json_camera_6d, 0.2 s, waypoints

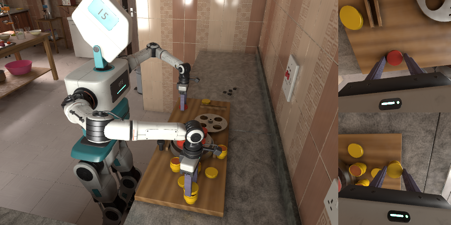R 84 285 940, 1 86 52, -39 48 -79, 57. L 94 -44 1609, 1 86 51, -22 50 -84, 69. Base. Camera 832, -1 -86 -51
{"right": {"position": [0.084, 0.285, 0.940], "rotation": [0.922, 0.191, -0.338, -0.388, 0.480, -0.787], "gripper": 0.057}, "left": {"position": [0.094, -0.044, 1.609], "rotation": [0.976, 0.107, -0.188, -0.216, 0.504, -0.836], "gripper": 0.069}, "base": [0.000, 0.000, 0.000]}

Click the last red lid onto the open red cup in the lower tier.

{"right": {"position": [0.084, 0.284, 0.940], "rotation": [0.922, 0.190, -0.339, -0.388, 0.480, -0.787], "gripper": 0.047}, "left": {"position": [0.094, -0.044, 1.609], "rotation": [0.976, 0.107, -0.188, -0.216, 0.504, -0.836], "gripper": 0.029}, "base": [0.000, 0.000, 0.000]}
